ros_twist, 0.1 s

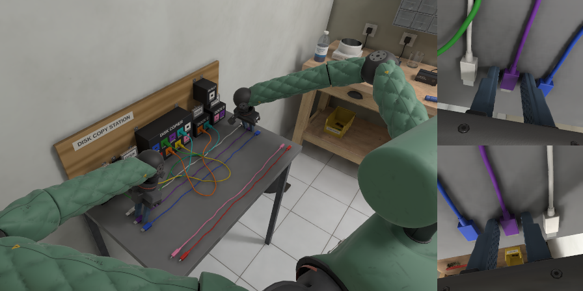R 882 -273 15, 13 -32 -94, 93 36 0, 27. L 646 336 15, -13 32 -94, -93 -37 0, 27. Camera -11 442 875, 64 -40 -65, -50 -86 3

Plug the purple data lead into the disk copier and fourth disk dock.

right_twist: {linear: {x: -0.003, y: -0.004, z: 0.002}, angular: {x: 0.00, y: 0.00, z: 0.00}}
right_gripper: {position: 0.027}
left_twist: {linear: {x: 0.000, y: -0.001, z: 0.000}, angular: {x: 0.02, y: -0.04, z: 0.00}}
left_gripper: {position: 0.027}
